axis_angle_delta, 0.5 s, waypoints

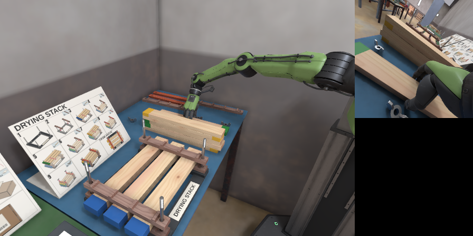R 156 -702 21, 0 0 -100, 94 35 0, 55, tips 15 13 125, 24 82 126, 6 82 125, -10 40 66. Base. Camera 912 -25 609, -60 -63 -50, -73 68 3

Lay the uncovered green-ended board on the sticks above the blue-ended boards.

position: 0.0 0.0 0.0; gripper: 3.7; thumb: 0.2 2.9 -0.6; index: -0.1 -1.4 -0.2; middle: -0.1 -1.7 -0.3; ring: 0.0 0.0 -0.5
base: 0.0 0.0 0.0
